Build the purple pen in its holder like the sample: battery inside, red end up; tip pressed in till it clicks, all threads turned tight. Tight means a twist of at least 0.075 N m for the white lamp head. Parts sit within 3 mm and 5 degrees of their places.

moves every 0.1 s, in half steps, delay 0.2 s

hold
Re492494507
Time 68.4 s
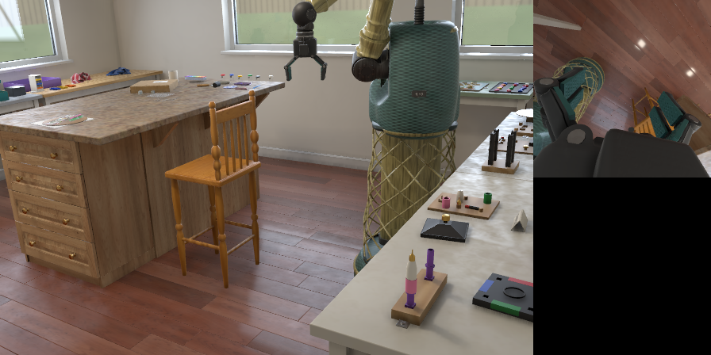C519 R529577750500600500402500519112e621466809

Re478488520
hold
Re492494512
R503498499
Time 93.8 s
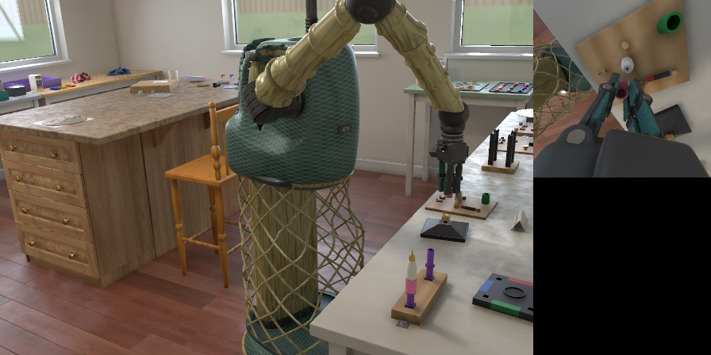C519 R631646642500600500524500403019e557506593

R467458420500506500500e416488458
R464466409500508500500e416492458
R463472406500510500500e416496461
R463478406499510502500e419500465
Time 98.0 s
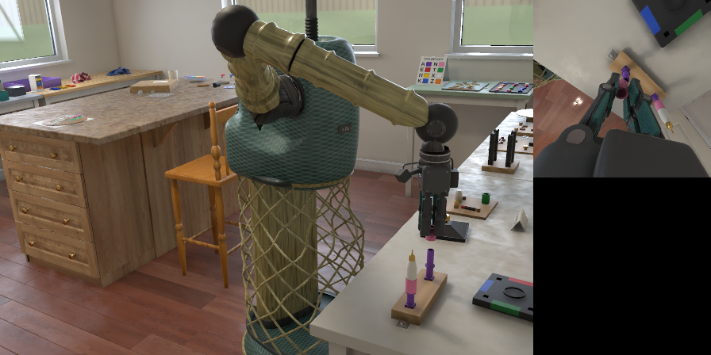C519 R583628525500600500488500401019e480521564

R500520491
R501518498
R500514500
R499510502
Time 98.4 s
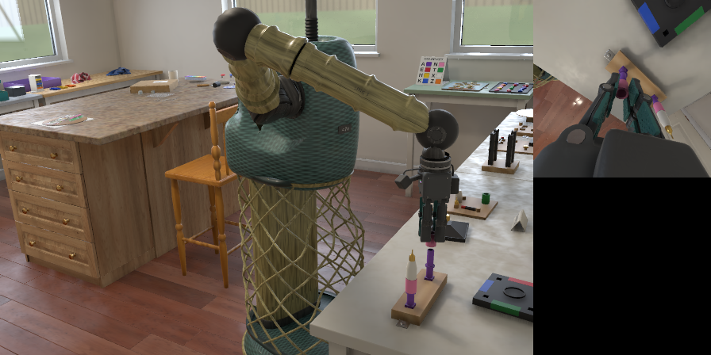C519 R583632524500600501488501401019e481522563

R501512503
R502514501
hold
hold
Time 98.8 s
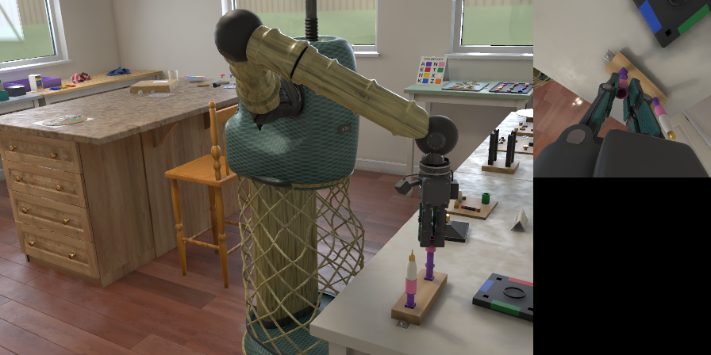C519 R583635524500600500488500401019e482523562

R499498502
hold
R500504500e496506498
R502518501500504500500e500510496
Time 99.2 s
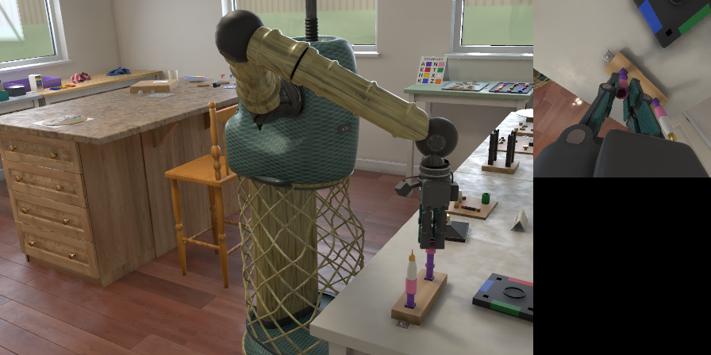C519 R583635524500600500488500401019e482523562

R502530501500512500500e505512494
R502532501500522500500
R499526502500532500500
R499516502498544499500
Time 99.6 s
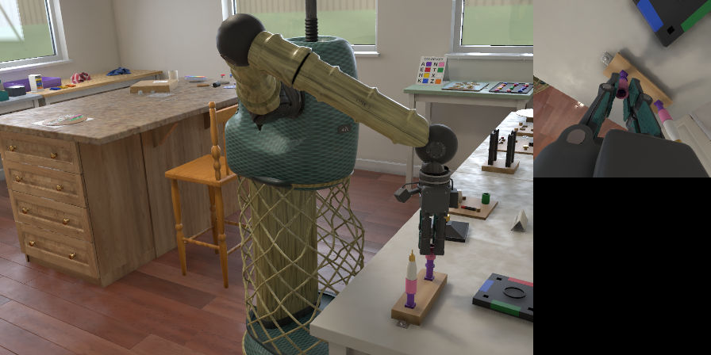C519 R583641524500600501478501402019e484526561

R501508503500552500500
R502506501500554500500e518488505
R502504501499548502500
R499504502500530500500
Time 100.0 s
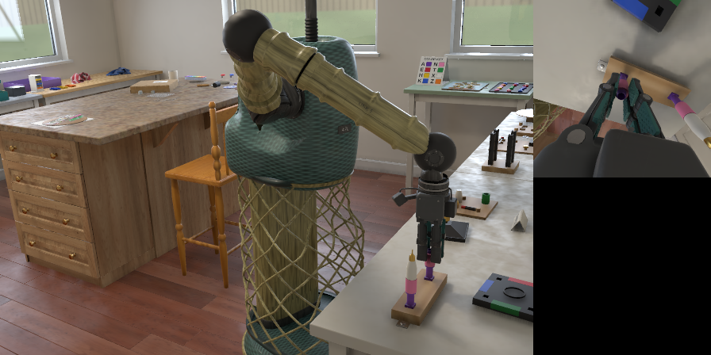C519 R583643524500600500444500417019e487523562

hold
R500504500
hold
R502504501500498500511
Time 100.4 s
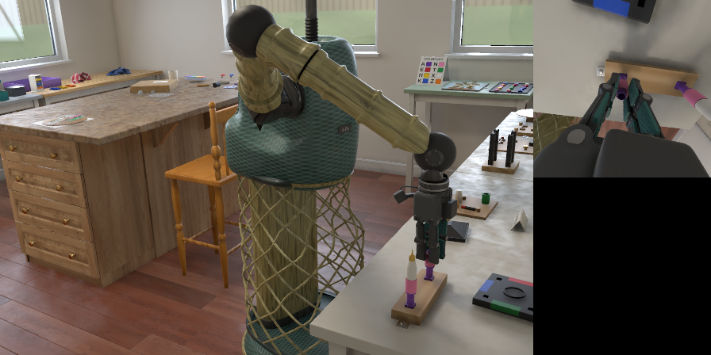C519 R583643524500600500433500426019e489521563

hold
hold
R499500502500500500500
R499496502
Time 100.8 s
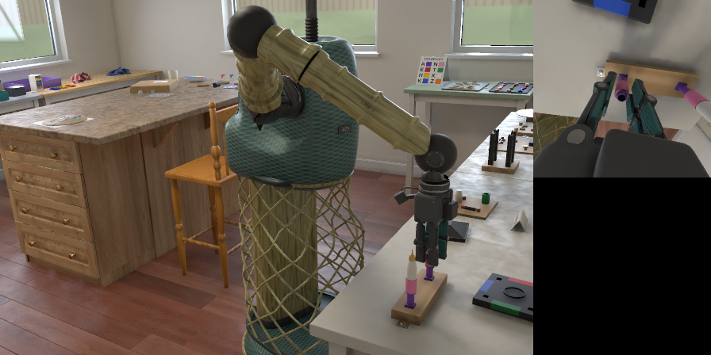C519 R583644524500600500434500425030e489521563

R500480500
R501460503500498500500
R506446514500494500500e485480512
R517442529498486499500e485480512
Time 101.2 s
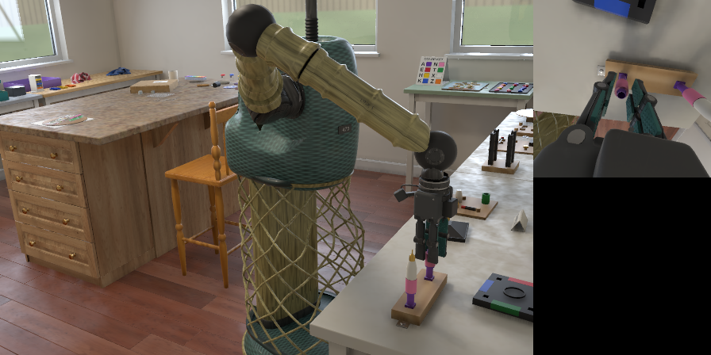C519 R583639524500600500434500425030e488519564

R531450550496466498500
R542464567494446495500
R545476575492436494500e499490506
R544484577491430495500e501496503
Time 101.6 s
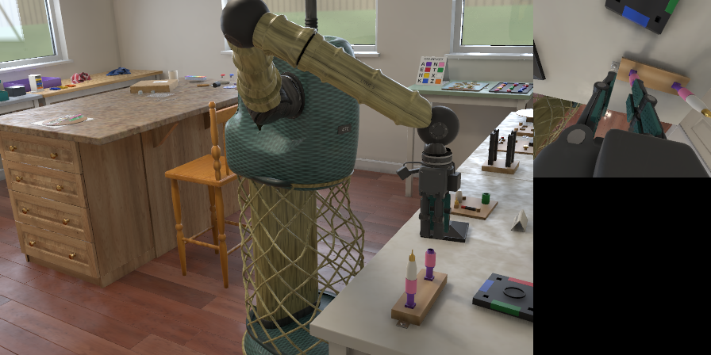C519 R589629534503600497455499411030e486515567

R544492577490428497500e509498500
R545496575488430496500e515496501
R546498576488430496500e520496501
R544498577488430498500e524496501
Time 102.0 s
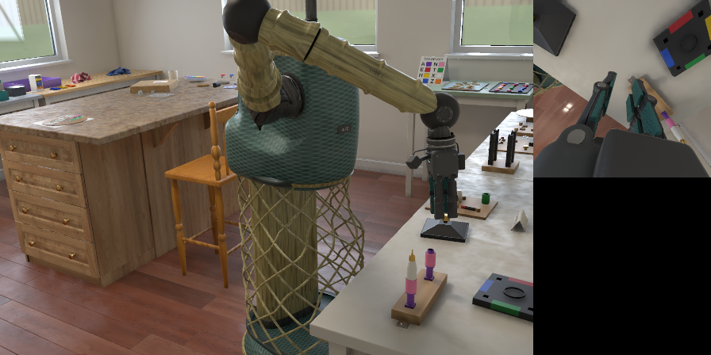C519 R599627551509599492507492401030e488513568

R544500577485430499500e530496502
R544504577485430499500e537496503
R544506577484430501500e545496505
R545506578483430502500e548494507
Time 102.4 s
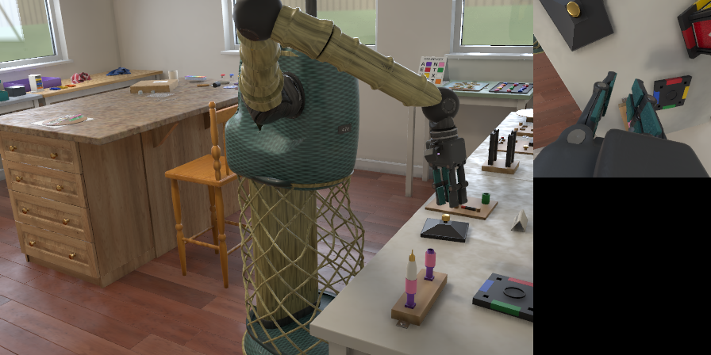C519 R608627568515598487558481420030e495512568

R544508577481432502500e554492510
R545510575481432502500e557490512
R544510577479432505500e562490514
R544510577479432505500e567490519
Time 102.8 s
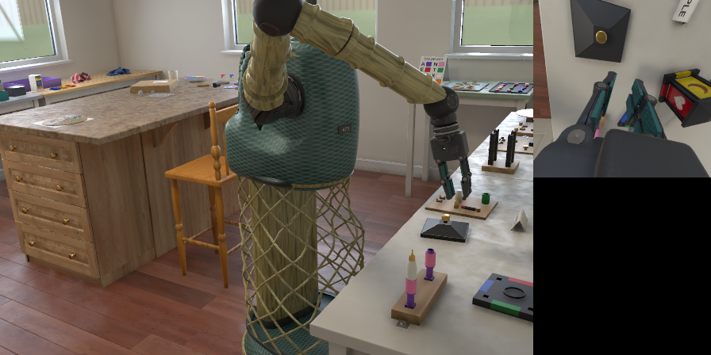C519 R618629585521596483590474465030e507510571

R545514575477432506500e569488523
R545514575477434506500e576490528
R542516576476434508500e578490532
R542518576475434509500e580488537
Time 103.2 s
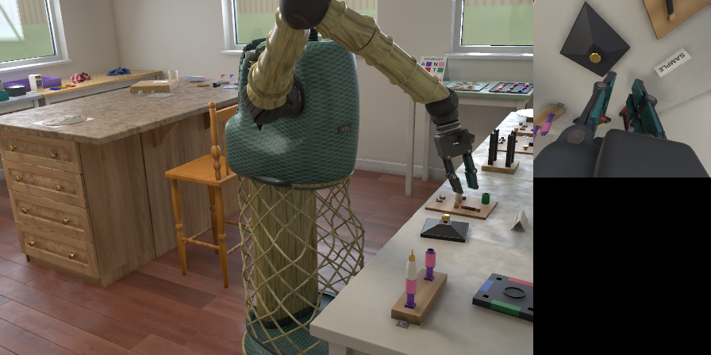C519 R628632601526594478596478519030e523507576

R545520575473436509500e586490542
R545524575474440507500e586492547
R540528570480452508500e582500542
R534530560486468506500
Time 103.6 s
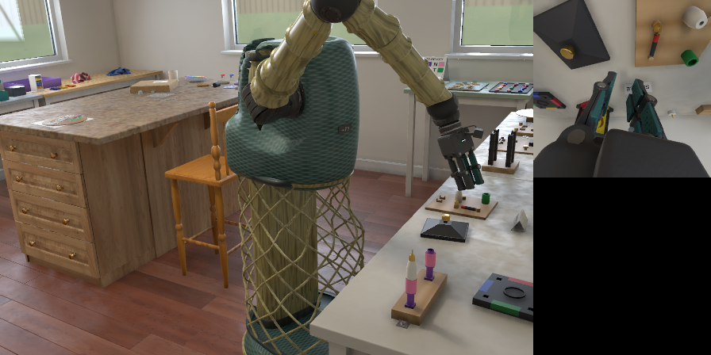C519 R638636618532591473575493565030e543505586

R523526539493484501500
R511522522498494499500
R503512508
hold
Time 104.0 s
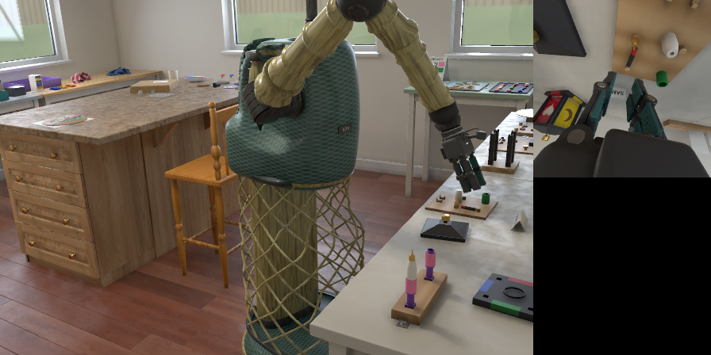C519 R643642628534590472564500577030e555507592

hold
hold
hold
hold
hold
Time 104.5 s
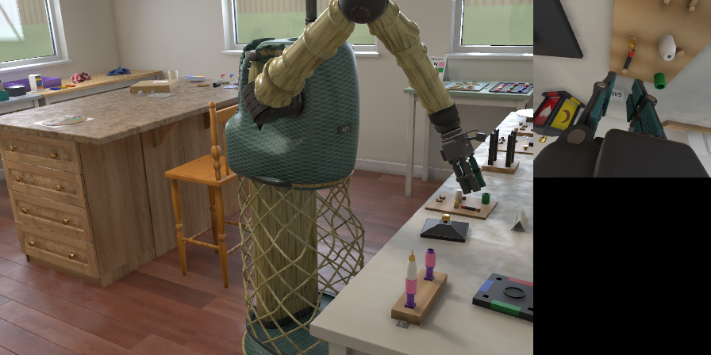C519 R643643628534590472564500577030e555507591

R501520503500500500489
R500540504e524530492
R500552504e528540490
R500552500e527540491
R500538500e521530495
